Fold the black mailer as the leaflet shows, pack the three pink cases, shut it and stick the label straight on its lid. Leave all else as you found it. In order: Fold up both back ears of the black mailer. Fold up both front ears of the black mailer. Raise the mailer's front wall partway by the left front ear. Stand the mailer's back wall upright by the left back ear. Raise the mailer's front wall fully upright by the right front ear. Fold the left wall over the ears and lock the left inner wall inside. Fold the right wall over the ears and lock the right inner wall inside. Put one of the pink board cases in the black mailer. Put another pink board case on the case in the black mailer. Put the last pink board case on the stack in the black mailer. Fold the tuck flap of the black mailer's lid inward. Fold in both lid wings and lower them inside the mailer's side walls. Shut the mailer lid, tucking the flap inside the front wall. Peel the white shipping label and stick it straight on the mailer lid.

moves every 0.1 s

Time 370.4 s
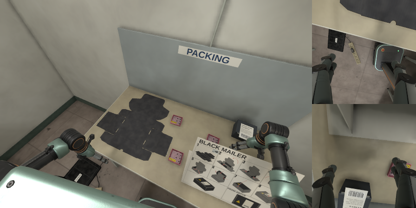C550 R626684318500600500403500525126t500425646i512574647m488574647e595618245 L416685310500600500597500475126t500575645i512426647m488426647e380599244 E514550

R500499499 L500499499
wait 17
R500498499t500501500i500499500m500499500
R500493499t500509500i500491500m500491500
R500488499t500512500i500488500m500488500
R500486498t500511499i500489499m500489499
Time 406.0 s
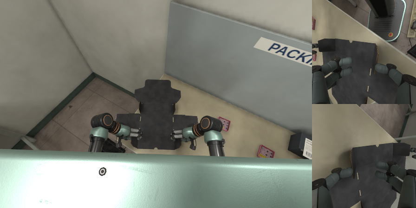C562 R530686294448585495415449508045t500469629i512531631m488531631e557625219 L473686296551585491414551499045t500531629i512469631m488469631e440625223 E502562

R474502500505501511500 L524502498504500489500
R474509500505500512500 L526509498504499488500
R475512501505500513500 L525513499504499486500t500503503
R477513501504500514500t500499501 L523514499504500486500
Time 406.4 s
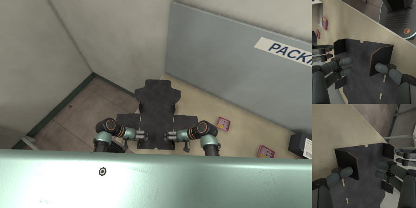C562 R519688294435576501424435504046t500468631i512531631m488531631e554624216 L484688295566575496425566501046t500533631i512469631m488469631e443625220 E502562

R479515499503500514500 L521515499502500487500t500501501
R483514499502500511500 L517514499500500489500t500501500
R489513500501500508500 L512513499500500492500
R493509500500500505500 L507509499500500495500
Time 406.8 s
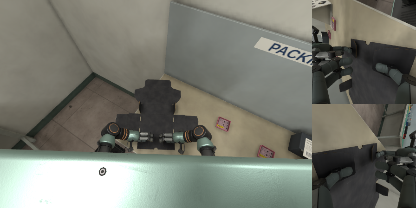C562 R511694294423564503436423502046t500468631i512531631m488531631e554625219 L491694294577564497436577503047t500533631i512469631m488469631e444625223 E502562

Lt500500499
R497504499 L502504499t500501501
Lt500501501
R503497499499500499500t500497501 L497497499499500502500
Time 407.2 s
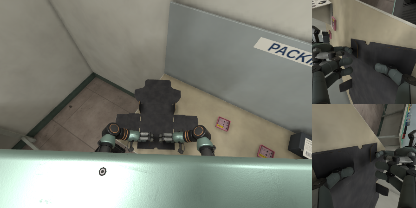C562 R511695295423564503436423502045t500469630i512531631m488531631e554625220 L491695295577564498436577503045t500531630i512469631m488469631e444626224 E502562

R511487499499500493500 L489487499499500507500
R520479499499500489500 L480479501500500511500t500502501
R524479498498500488500 L475479500499500512500
R527480498497500489500t500501499 L473479500497500511500t500500499
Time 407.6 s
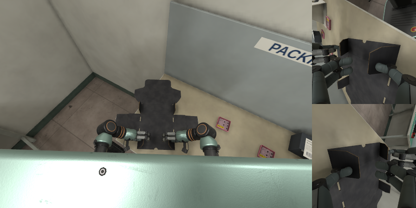C562 R519688293433574502426433504047t500466631i512531631m488531631e555624216 L484688295567575497425567502047t500533631i512469631m488469631e442625220 E502562

R529478499496500490500t500502498 L471478501497500510500t500499498
R521484499496499494500 L479484501498501507500
R509492500498499497500 L490492500
hold
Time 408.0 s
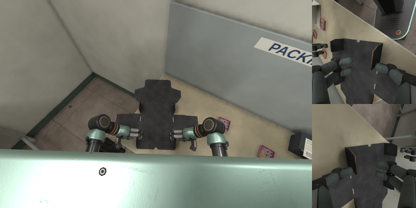C562 R528682293441581498419441506045t500468630i512531631m488531631e559625216 L475681295558581494419558500046t500532630i512469631m488469631e437624220 E502562

hold
R500500499
Li500501500m500501500
R505495502499504500500t500496505i500508509m500508509 L500501499506499500500t500492500i500509500m500505500
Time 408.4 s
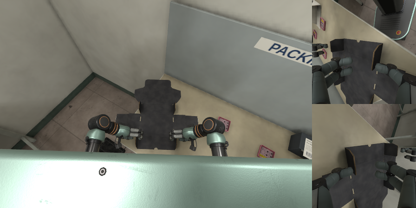C562 R528682293441581498419441506045t500468630i512531631m488531631e559625216 L475682295558581494419559500046t500532629i512469631m488469631e437624220 E502562

R512489505496509500500t500490513i500515516m500515516 L500504497516499501500t500490500i500505500
R514490510491516500500t500486515m500513513 L499505495522500502500t500494500i500505500m500505500
R512497515486523499500t500489510i500507507m500508507 L499504495524499503500t500497500i500505500m500505500
R509502518484528498500i500502502 L499505495525499503500m500505500
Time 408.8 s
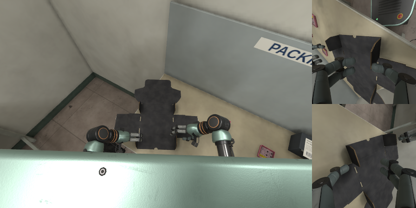C562 R533679298442581501423445532074t500455645i512546646m488546646e565625219 L474684295556581518417554516032t500524630i512476631m488475631e437620207 E502562

R508503520484529498500 L499505496524499502500t500499500m500504500
R508504519484529499500 L498509497517499501500t500502500i500501500m500501500
R508504520484529499500t500499500 L499515499508499501500t500498498i500504498m500503498
R508504520483529498500t500499500 L500519500t500498500i500501500m500501500
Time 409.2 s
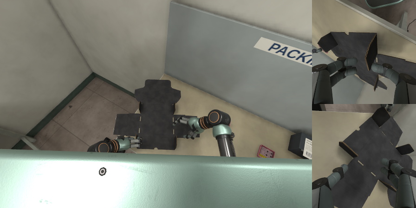C562 R536681307445583505446459573077t500453646i512547646m488547647e567626225 L474688294554575538416547528028t500524629i512479630m488478630e439615198 E502562

R508504520483529498500 L500520501t500497499i500503499m500503499
R507504520484529499500 L500514500t500499501i500498501m500500501
R508504519484529498500
R507507516486525498500 L500500499
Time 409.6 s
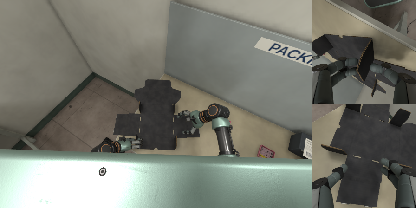C562 R540683315449586507484483597078t500452646i512547646m488547647e567627232 L474694294554575538416547528025t500522629i512480630m488480630e439616200 E502562

R505514512490520499500 Li500499500m500499500
R503523508494513499500
R501532503497505500500
R500531501
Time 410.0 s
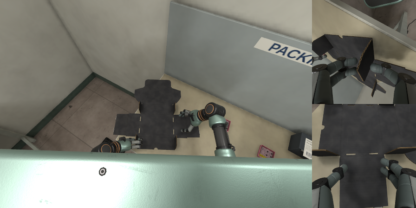C562 R542693320452587507503494600078t500452646i512547646m488547647e566627237 L474694294554575538416547528025t500522630i512479631m488479630e439616200 E502562

R501523499
R500515499
R500510499
R500508499
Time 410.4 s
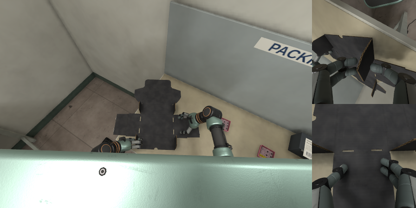C562 R542700320451587507503494600078t500451645i512547647m488547647e566627239 L474694294554575538416547528026t500522630i512479631m488479630e439616200 E502562

R500510498
R500512498
Rm500501500
hold
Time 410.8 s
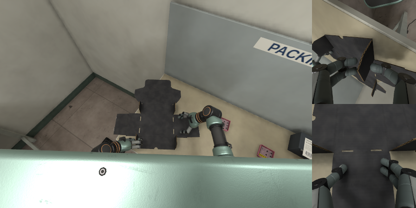C562 R542701321451587507503494600079t500451645i512547647m488546646e567627242 L474694294554575538416547528026t500522630i512479631m488479630e440616201 E502562

Rt500502501
hold
hold
L501500502
Rt500503501m500502501 L501500503
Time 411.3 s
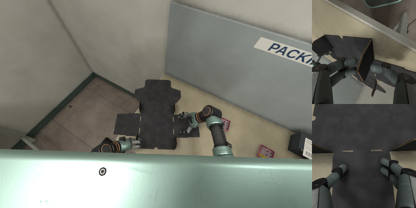C562 R542701321451587507503494600079t500451645i512547647m488547646e567627242 L474694295554575538416547528026t500522630i512479631m488479630e440616201 E502562

L501500503
Rm500502502
hold
Rt500503502
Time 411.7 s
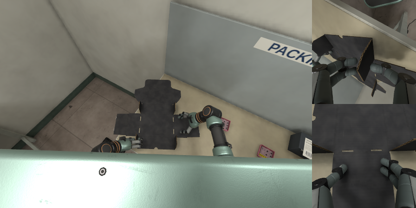C562 R542701321451587507503494600078t500451645i512547647m488547646e566627242 L474694295554575538416547528026t500522630i512479631m488479630e440616201 E502562

Lt500495500i500505500m500505500
hold
Rt500503501 Li500505500m500505500
Lt500497500i500505500m500505500
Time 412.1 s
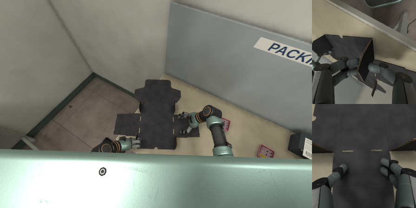C562 R542700321451587507503494600078t500451646i512547647m488547647e567627242 L474694295554575538416547528016t500517630i512484631m488484630e440616201 E502562

Li500505500m500505500
Lt500497500i500505500m500505500
Lt500497500i500505500m500505500
Rt500504500 Lt500496500i500505500m500505500
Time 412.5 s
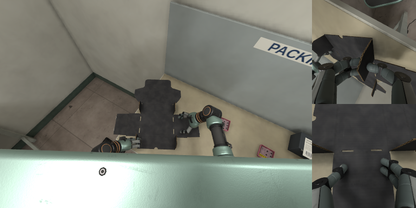C562 R542700321451587507503494600078t500451646i512547647m488547647e567627242 L474694295554575538416547528007t500514630i512490631m488490631e440616201 E502562

Rm500503501 Lt500496500i500505500m500505500
Lt500498500i500505500m500505500
Lt500497497i500502498m500502498
Lt500492494i500506495m500506495
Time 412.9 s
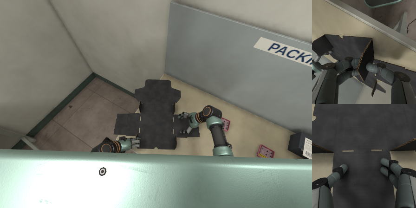C562 R542701321451587507503494600078t500452645i512547647m488547647e567627242 L474694295554575538416546528004t500513630i512492631m488492631e440616201 E502562

Lt500487490i500509493m500509493
Lt500487491i500510494m500510494
Rm500502500 L502500503498501500500t500486491i500511494
L503499506493501500500
